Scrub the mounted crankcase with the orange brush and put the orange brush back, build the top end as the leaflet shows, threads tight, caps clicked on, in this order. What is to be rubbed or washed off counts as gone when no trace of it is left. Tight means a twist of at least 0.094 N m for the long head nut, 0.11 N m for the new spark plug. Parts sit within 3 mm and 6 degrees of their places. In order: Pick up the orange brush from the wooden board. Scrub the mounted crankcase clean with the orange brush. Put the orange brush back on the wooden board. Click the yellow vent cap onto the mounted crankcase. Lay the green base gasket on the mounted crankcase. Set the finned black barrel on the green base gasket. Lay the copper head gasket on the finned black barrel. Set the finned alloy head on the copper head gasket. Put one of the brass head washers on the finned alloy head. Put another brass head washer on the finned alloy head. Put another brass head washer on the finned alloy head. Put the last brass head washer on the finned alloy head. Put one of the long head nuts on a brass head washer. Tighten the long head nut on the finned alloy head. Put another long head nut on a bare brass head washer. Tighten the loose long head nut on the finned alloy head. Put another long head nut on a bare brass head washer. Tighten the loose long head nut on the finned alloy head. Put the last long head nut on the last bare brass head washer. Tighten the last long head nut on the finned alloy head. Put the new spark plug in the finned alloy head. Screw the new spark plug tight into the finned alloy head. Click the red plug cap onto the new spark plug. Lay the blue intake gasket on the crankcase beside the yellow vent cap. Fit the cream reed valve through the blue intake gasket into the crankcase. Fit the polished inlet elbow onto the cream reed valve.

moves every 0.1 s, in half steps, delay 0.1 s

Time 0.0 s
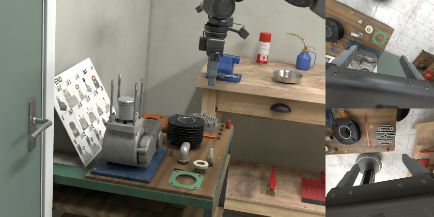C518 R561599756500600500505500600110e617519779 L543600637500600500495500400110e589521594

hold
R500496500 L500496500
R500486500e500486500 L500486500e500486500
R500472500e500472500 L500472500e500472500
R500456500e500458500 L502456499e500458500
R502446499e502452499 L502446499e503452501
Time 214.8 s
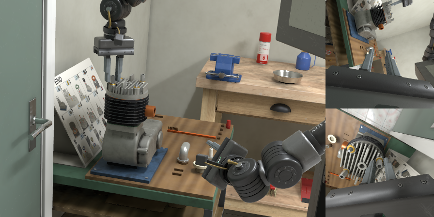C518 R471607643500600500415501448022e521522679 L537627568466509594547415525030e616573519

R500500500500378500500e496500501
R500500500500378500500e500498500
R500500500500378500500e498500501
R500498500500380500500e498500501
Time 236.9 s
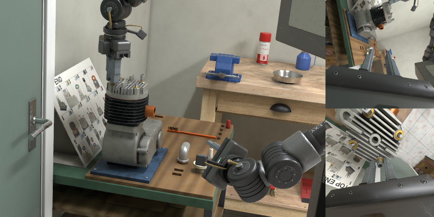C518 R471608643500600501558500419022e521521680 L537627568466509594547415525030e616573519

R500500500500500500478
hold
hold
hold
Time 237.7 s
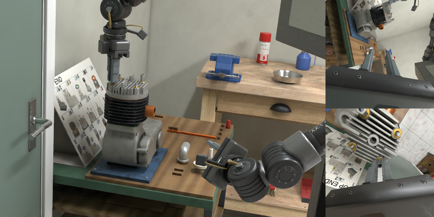C518 R471608643500600500543500410012e521522679 L537627568466509594547415525030e616573519

R500500500500624500500e502520489
R500500500500624500500e502508495
R500500500500624500500e500500500
R500500500500624500500e499498503
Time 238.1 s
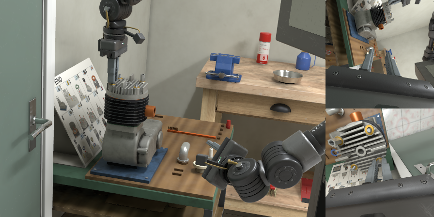C518 R471608643501600500463500407012e522526677 L537627568466509594547415525030e616573519

R500500500500624500500e503502501
R500500500500624500500e501502502
R500500500500622500500e501502502
R500500500500622500500e500504500
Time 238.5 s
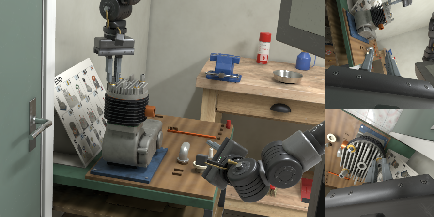C518 R471608643500600500403500474012e521526678 L537627568466509594547415525030e616573519

R500500500500622500500e502504499
R500500500500624500500e501500502
R500500500500624500500e501498502
R500500500500624500500e501498502
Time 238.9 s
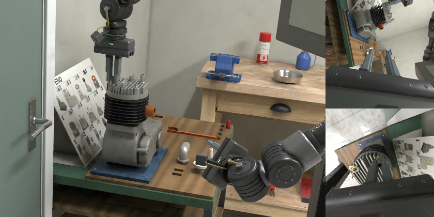C518 R471608643500600500415500553012e521526678 L537627568466509594547415525030e615573519

R500500500500626500500e501500502
R500500500500624500500e501502502
R497500499500618500500e502504495
R498500501500580500500
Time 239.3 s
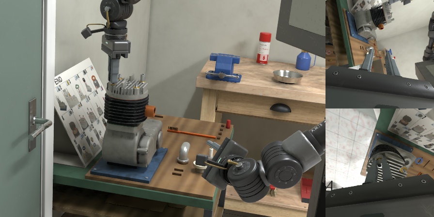C518 R471608643500600500479500598013e521527678 L537627568466509594547415525030e616573519

R500500500
hold
hold
R502500499500502500500
hold
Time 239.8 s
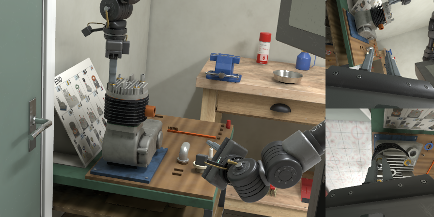C518 R471608643500600500495500600013e521527678 L537627568466509594547415525030e616573519

hold
R500500500499502498510
R500500500499502498509
hold
hold
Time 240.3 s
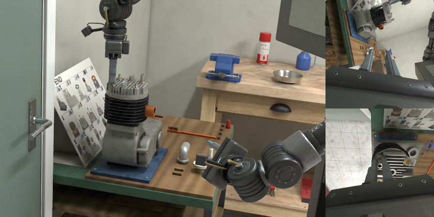C518 R471608643500600500496500600013e522527676 L537627568466509594547415525030e616573519

R500500500500500500500
hold
hold
hold
R503490501
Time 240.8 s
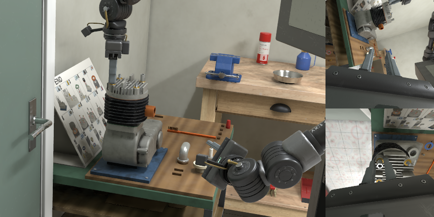C518 R470608643500600500495500600022e522527676 L537627568466509594547415525030e616573519

R501470502e493468515
R504458522500492500506e480450550
R514464555500476500500
R521478584500462500500
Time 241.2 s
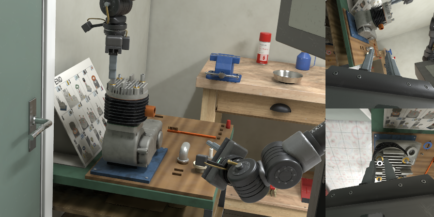C518 R471603645500600500492500600022e519520685 L537627568466509594547415525030e616573519

R525492608498452501500
R528504614499448498500
R529516611499446498500
R528530598499446498500
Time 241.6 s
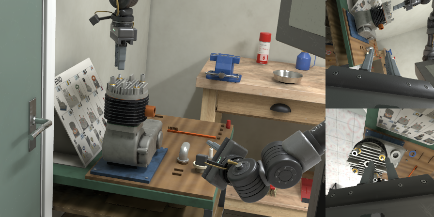C518 R476601665500600500462500592028e513515713 L537627569466509594547415525030e616573519

R524544593500448500500e500504598
R521560586500448500500
R520576582502448499500
R520586576501446497500
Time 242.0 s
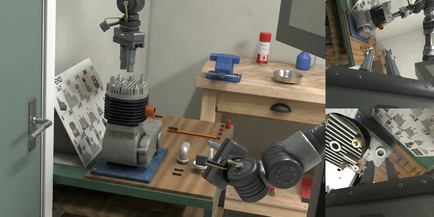C518 R480609681499600500435500576028e513516727 L537627568466509594547415525030e616573519

R518590572500446500500
R518594570500448500500
R517594568500448500500
R517594568500448500500e510560543
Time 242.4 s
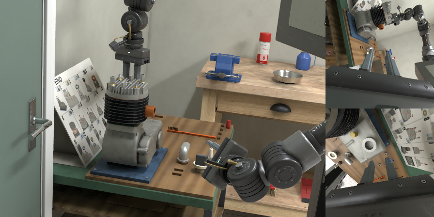C518 R484628697500600500411500545028e514527739 L537627568466509594547415525030e616573519

R516594566500446500500e513570546
R514598555500448500500
R510606539498448501500e509576512
R506604521498450501500e505576492
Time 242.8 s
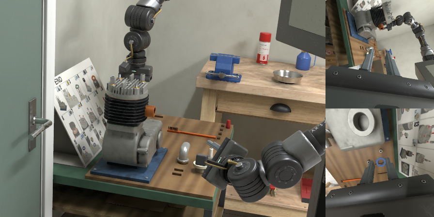C518 R486647709501600500401501511028e516540745 L537627568466509594547415525030e616573519

R503598507500456500500e508572482
R500578500501470502500e502558471
R502560499501484502500e505540479
R500536500
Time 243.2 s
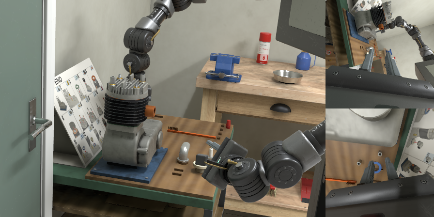C518 R487665710501600500401501485028e517552741 L537627568466509594547415525030e616573519

R500520500
R500510500
R500504500
R500502500500498500500
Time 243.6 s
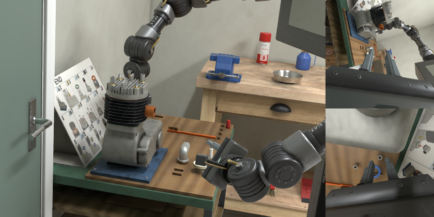C518 R487669710500600500401500484028e517554739 L537627568466509594547415525030e616573519

R500500500
hold
R500500500
R500510500
